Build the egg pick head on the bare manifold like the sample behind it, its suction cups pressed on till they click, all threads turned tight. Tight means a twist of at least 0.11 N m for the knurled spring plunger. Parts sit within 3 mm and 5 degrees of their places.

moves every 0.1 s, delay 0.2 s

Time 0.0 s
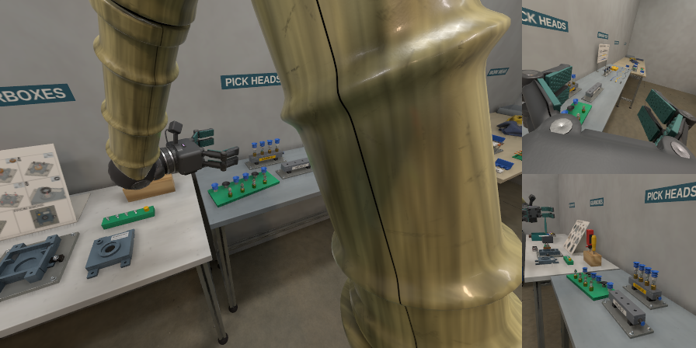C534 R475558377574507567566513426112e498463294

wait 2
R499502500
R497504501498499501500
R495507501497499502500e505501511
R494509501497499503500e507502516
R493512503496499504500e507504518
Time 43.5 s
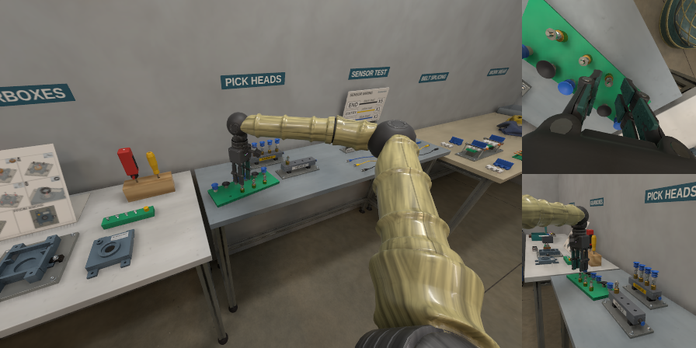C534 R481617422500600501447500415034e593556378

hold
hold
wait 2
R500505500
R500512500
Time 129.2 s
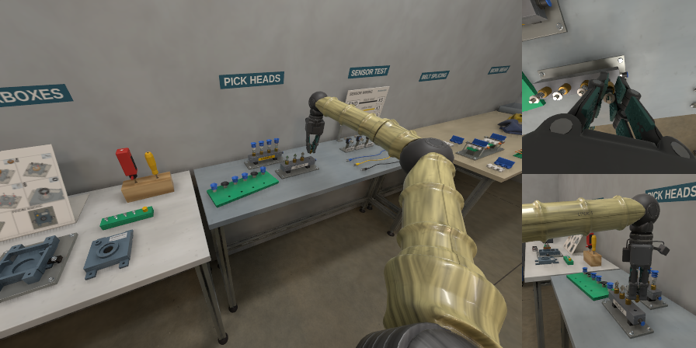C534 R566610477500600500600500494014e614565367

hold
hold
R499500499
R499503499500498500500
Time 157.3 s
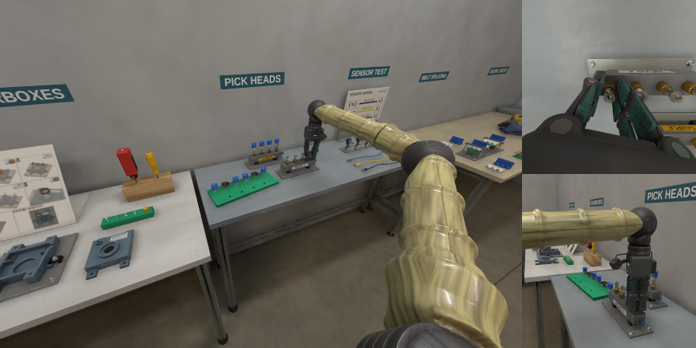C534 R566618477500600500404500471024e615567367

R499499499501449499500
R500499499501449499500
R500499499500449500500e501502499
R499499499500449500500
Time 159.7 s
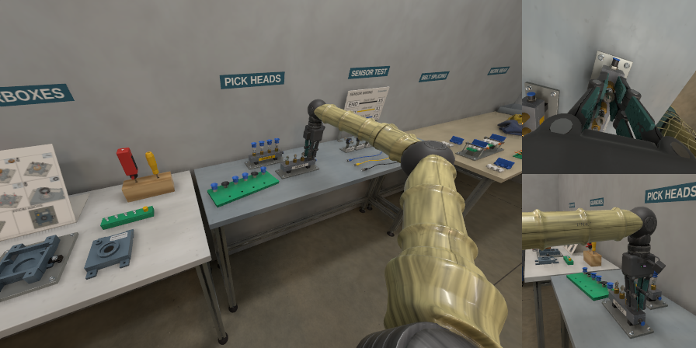C534 R567618477500600500521500402014e616567367

R499499499500550501500e500502501
R499499499500550500500
R499499499500551500500
R499499499500551501500e501501499
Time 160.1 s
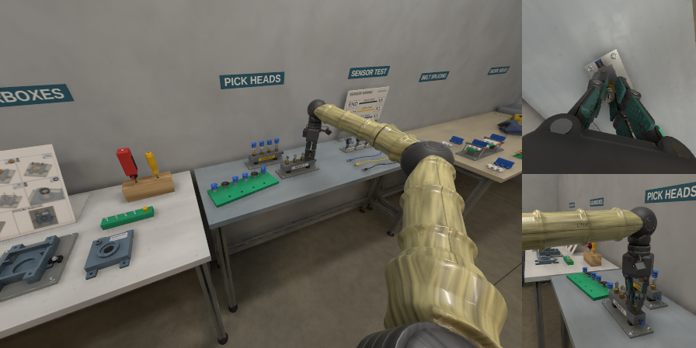C534 R566619477500600500447500415014e615567367

R499499499500551501500
R499499499500551501500
R499499499500551500500e499501501
R499499499499551500500
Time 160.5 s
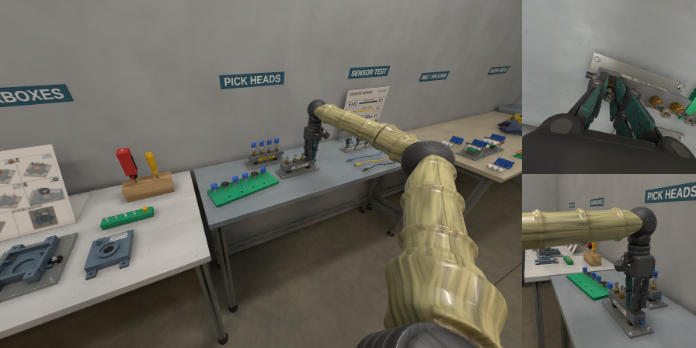C534 R566619476500600500406500467014e615567367

R499499499500550501500
R499499499500550501500e500503501
R499499499500550501500
R499499499500551501500
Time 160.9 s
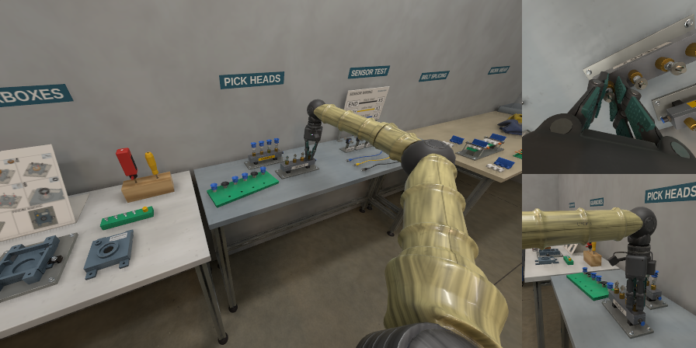C534 R566619476501600500409500542014e615566367

R499499499500551501500
R499499499500550501500e500503501
R499499499500551501500
R499499499500541501500
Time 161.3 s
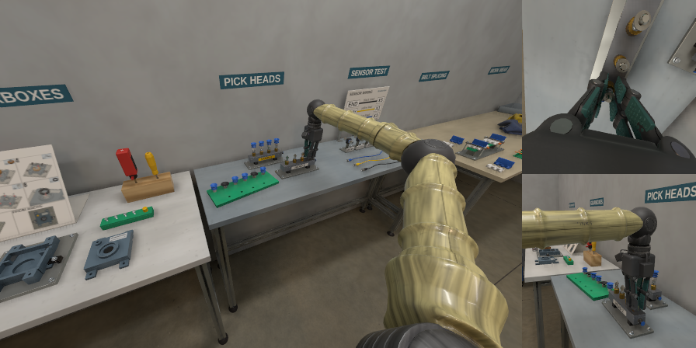C534 R566619476501600500463500593014e615566367

R499499499500520500500
R499499499500506500500
hold
hold
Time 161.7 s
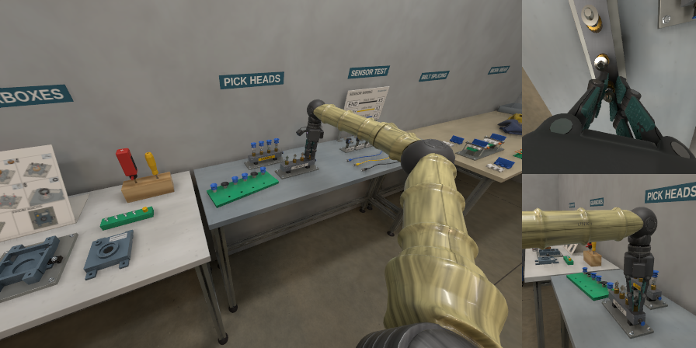C534 R566619476500600500510500600014e615566367

R499499499500503500500
R499499499500506500500
R499499499500505500500
hold
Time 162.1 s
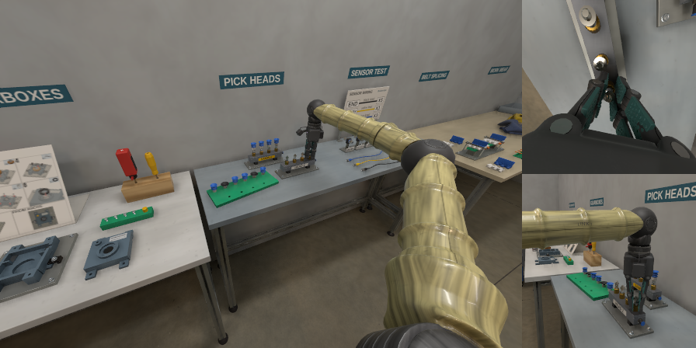C534 R566619476500600500514500599014e614566367

hold
R499499499500501500510
hold
hold
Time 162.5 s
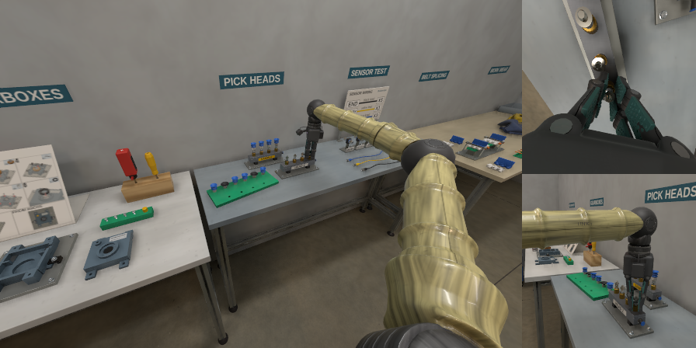C534 R566619476500600500516500599014e614566367

hold
hold
hold
hold
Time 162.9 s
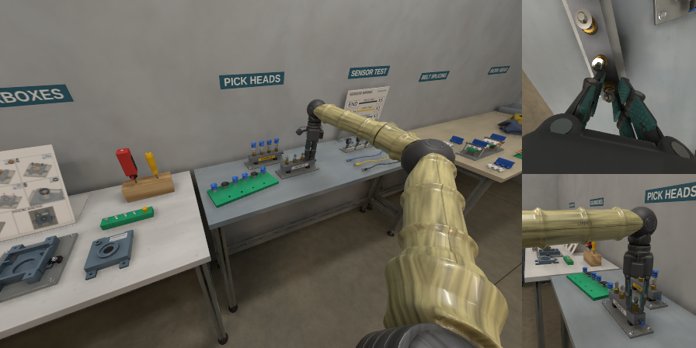C534 R566618476500600500517500599024e615566367

hold
hold
R502501500
hold
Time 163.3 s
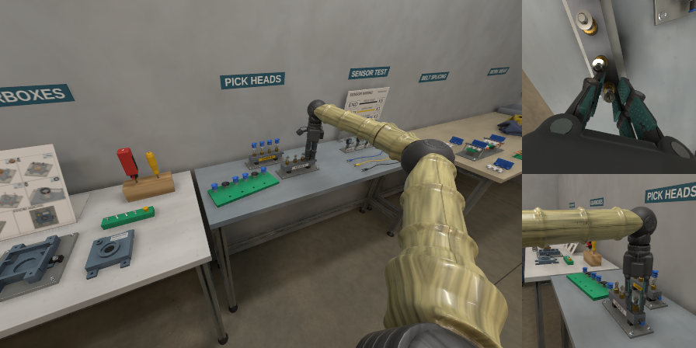C534 R567618477500600500517500599024e616566368

R501501500
hold
hold
R499483499
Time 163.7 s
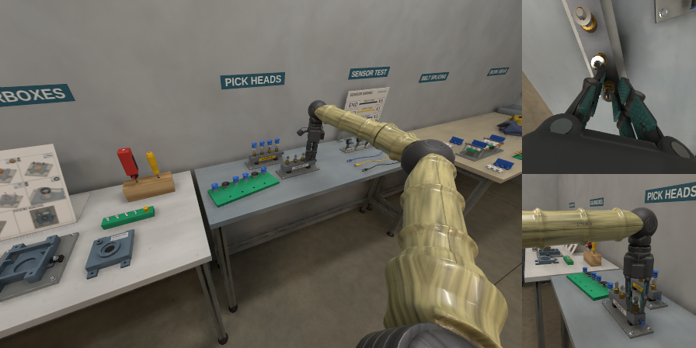C534 R568619477500600500517500599024e616566367

R497469498501497500500e499494500
R488466492504482501500e505495497
R478473486506465502513e512497491
R470482482508455501500e513500492
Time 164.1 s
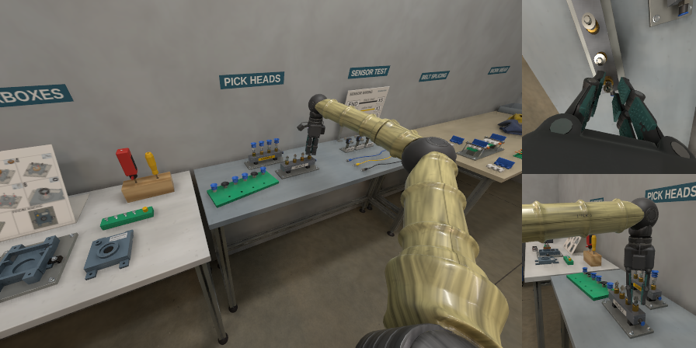C534 R566611476500600501511499599024e614564367

R466491479509451500500e514504491
R464497478510450499500e515506490
R465499478510450499500e513505491
R465500479511449497500e512504491
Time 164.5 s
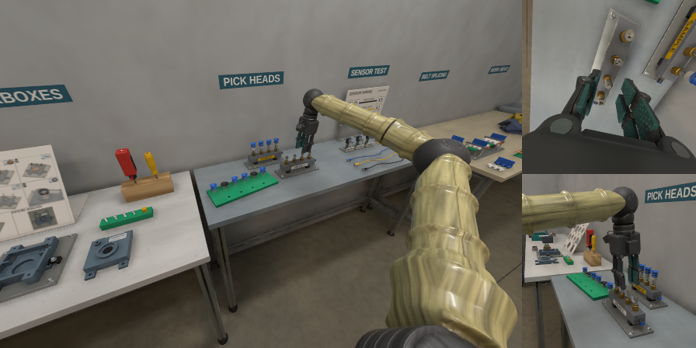C534 R551605467494599513439486578037e621564362

R467502480513450496500e511508493
R467503480513451494500
R468504480514451493500
R469504481515452492500
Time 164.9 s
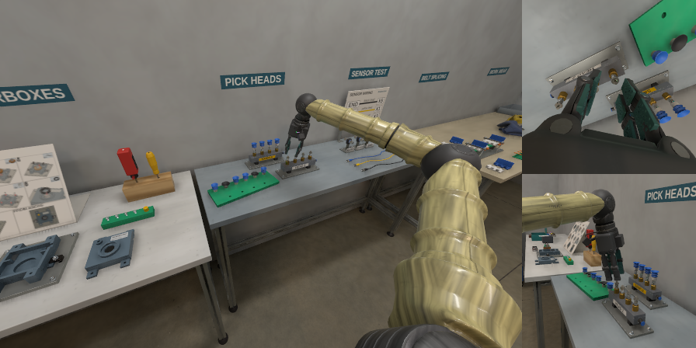C534 R539605460487597522403483520037e626566360

R467503480516452490500
R465502478517452489500e503504498
R464502478518453487500e502506499
R465503479519454486500
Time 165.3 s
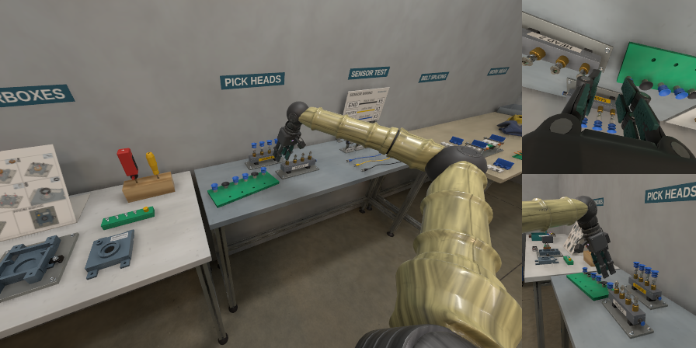C534 R522607451480592534420504440037e628567358

R466503480519454485500
R467503480520455484500
R466504480521457483500e495501504
R465503479522457481500e492500506
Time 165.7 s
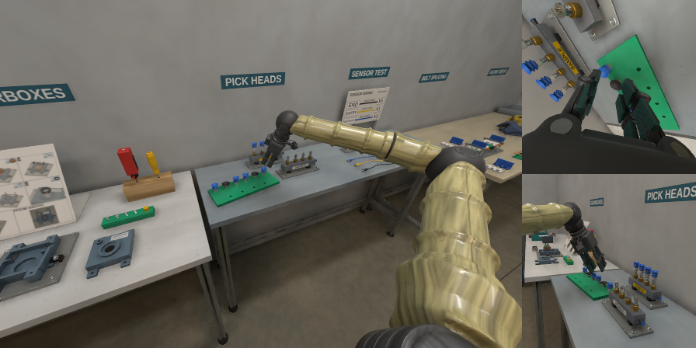C534 R508608442473586544480540410037e628567359

R465504479523458480500e490498507
R465504480524459479500e489498508
R466505480524461478500e487497509
R466505480525461477500e486494509
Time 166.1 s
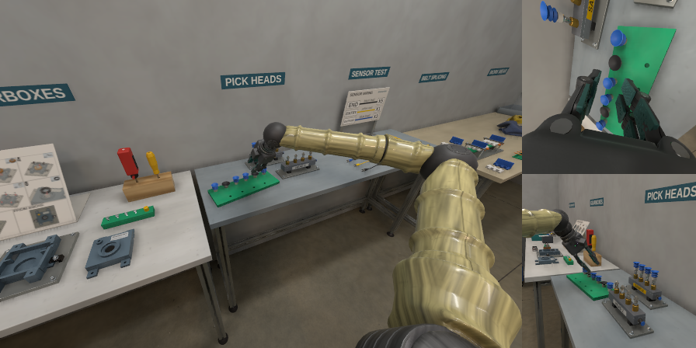C534 R494610435468579552541561432037e625567361

R466504480526462475500e485493510
R465504480526464475500e481494512
R465506481526465474500e478493513
R465506482527466473500e476489513
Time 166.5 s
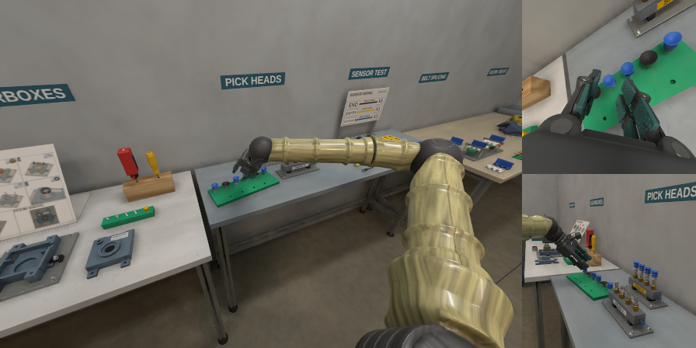C534 R479612426463570561586551493037e619564366

R465506482527468473500e472488514
R466507483519479481500e470491515
R469508487509491491500e470496515
R477508494503497497500e477499511
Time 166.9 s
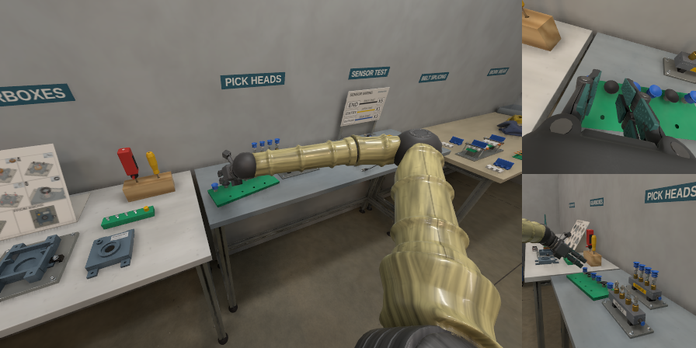C534 R462615418458561568586503550037e604559373

R487507500
R495504502
R498501501
R499500500
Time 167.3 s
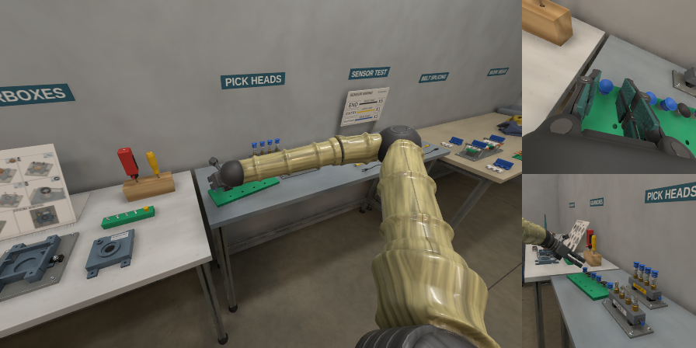C534 R455618417458560568585499553037e597559377

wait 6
R499499500
hold
hold
hold
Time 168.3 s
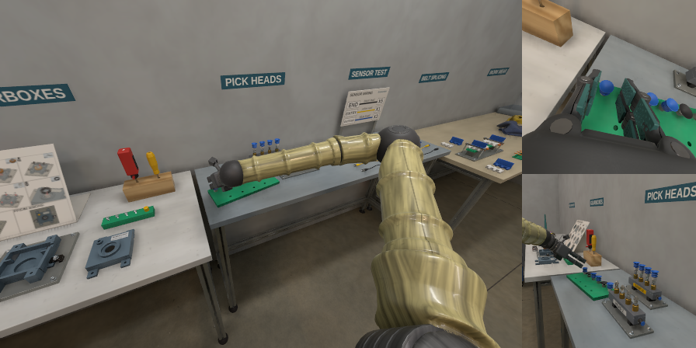C534 R455618417458560568585500553037e597559377

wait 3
R496502503
R493505508
R491510513
R490513515
R491511513
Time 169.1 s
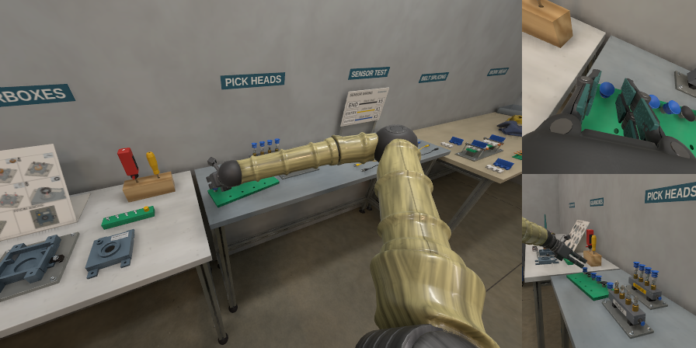C534 R453620420458560568585500552037e594559378

R493508509
R496504506
R498502503e499505501
hold
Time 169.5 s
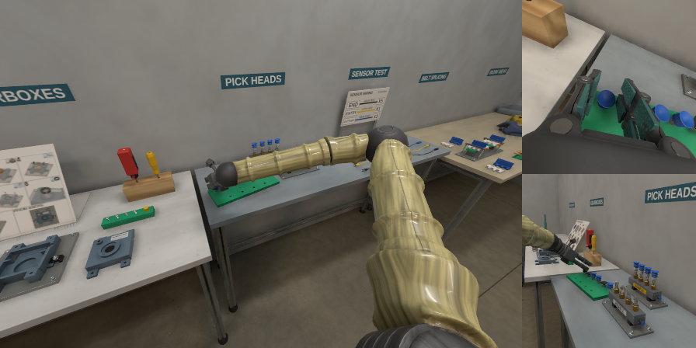C534 R450624425458560568585500553037e590560380

R500501500
hold
R500500499500500500463
hold
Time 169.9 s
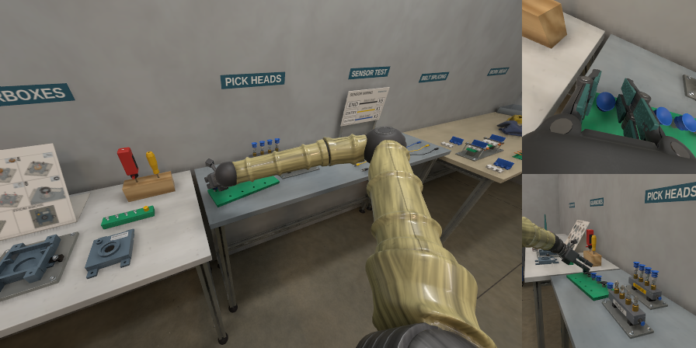C534 R450624426458560568585500553037e590561380

hold
hold
hold
hold
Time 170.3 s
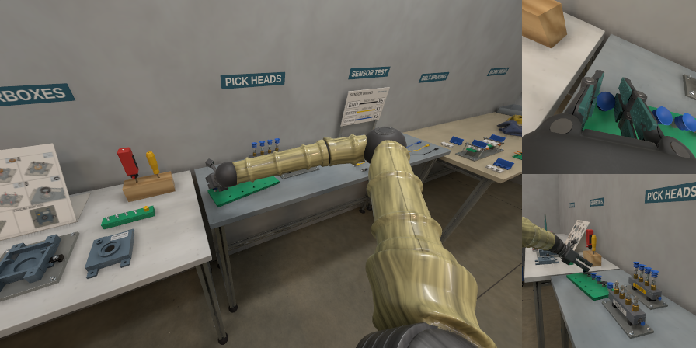C534 R450624426458560568585500553028e590561380

R499486500
R502471501
R514462506500501500500e517484491
R528460512500502500500e527490487
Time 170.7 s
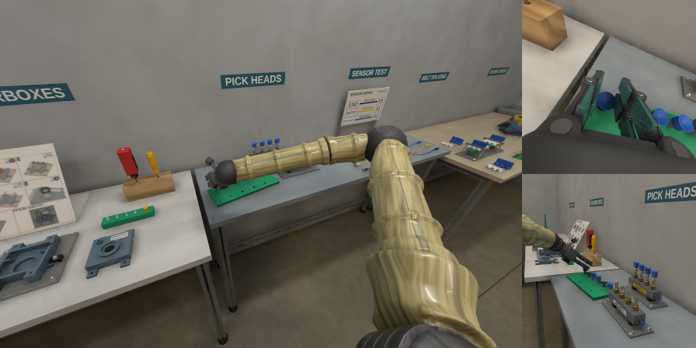C534 R450620426458560568585500553028e590560379

R540466519500503500500e536494483
R546475522e540498480
R549480523500502500500e540504479
R550482524500503500500e538507479
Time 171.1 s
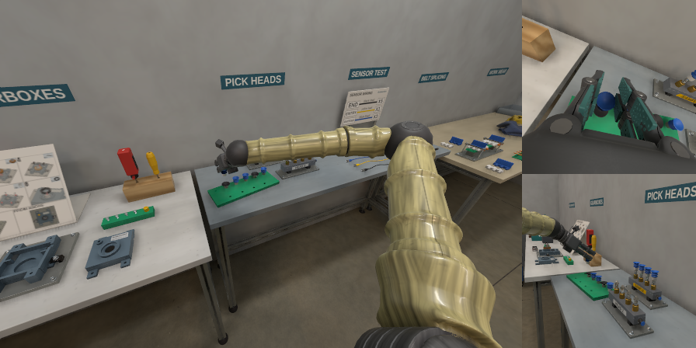C534 R466604433460560569587500550028e606555372

R551485525500503500500
R551487524500503500500
R552488524500503500500
R551489524500503499500e530512479
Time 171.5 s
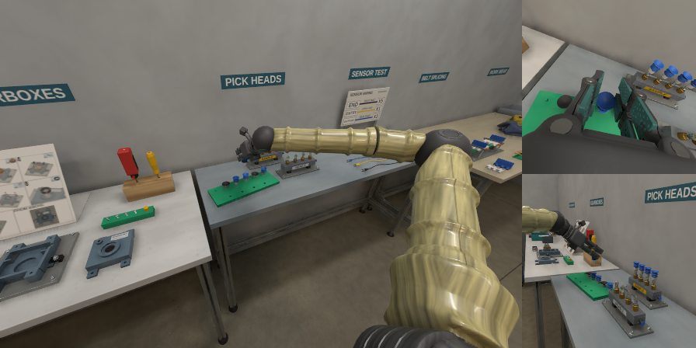C534 R489598444463560571589500546028e623558362

R552491525501503499500
R552494524501503500500
R553494524500503500500
R551495523500502500500
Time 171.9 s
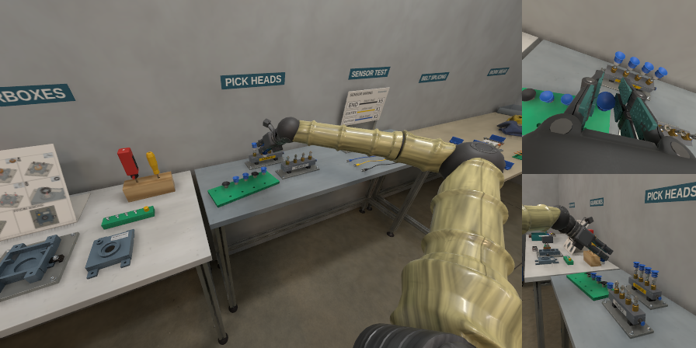C534 R512594454466560572590500543028e635563352

R543499521500502500500
R534501517501502500500
R522502510501502499500
R513503505
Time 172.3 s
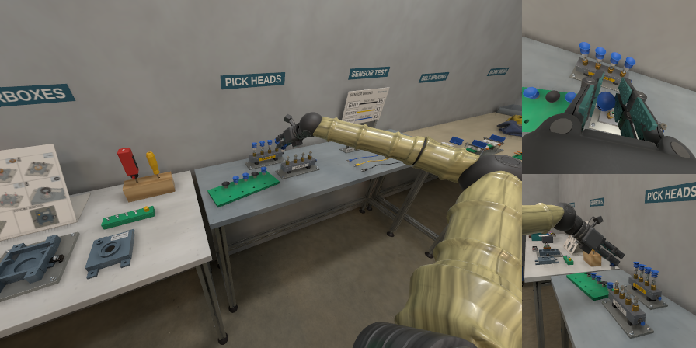C534 R531594463467560573591500541028e642567345

R505503502
R500502500
hold
hold
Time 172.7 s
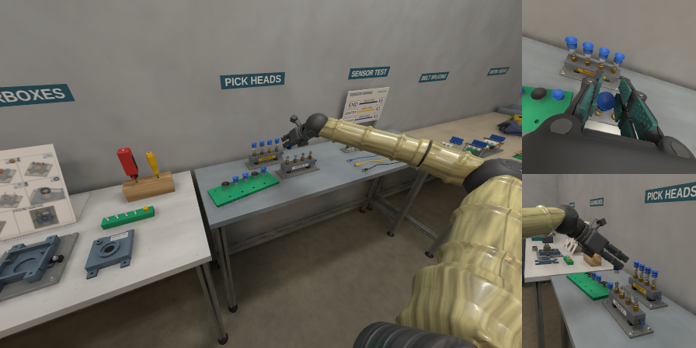C534 R535595465469560574592500539028e643568344

hold
hold
hold
hold
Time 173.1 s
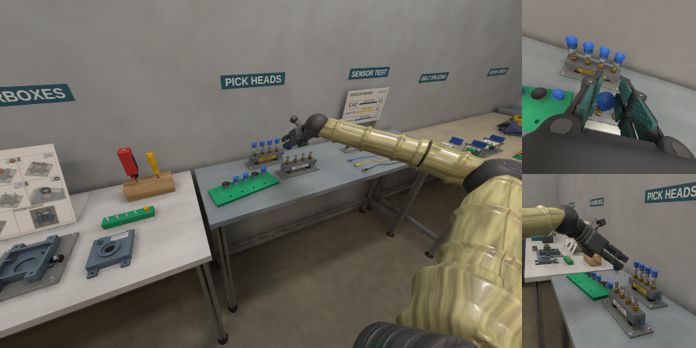C534 R535595465469560574592500539028e644568344

hold
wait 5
R500503500
R500507501
R500511501
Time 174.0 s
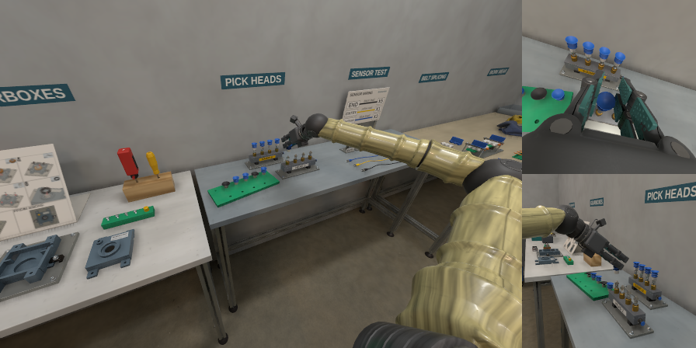C534 R535596465469560574592500539028e644568344

R499513500
R499512499
R500510499
R500507499
